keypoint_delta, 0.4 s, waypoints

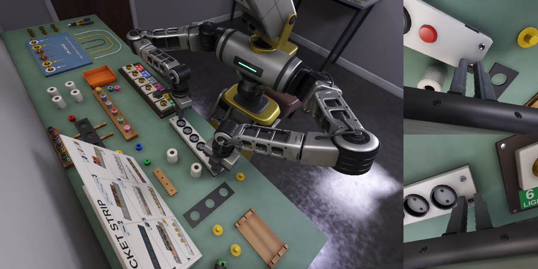R -39 650 608, 0 100 0, -53 0 85, 13. L 112 651 354, 0 100 0, 77 0 -63, 13. Base. Camera 696, 7 79 61, 100 -9 0

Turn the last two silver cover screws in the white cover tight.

R500500500515501527484500474 L500499500506500530494500470 B500500500
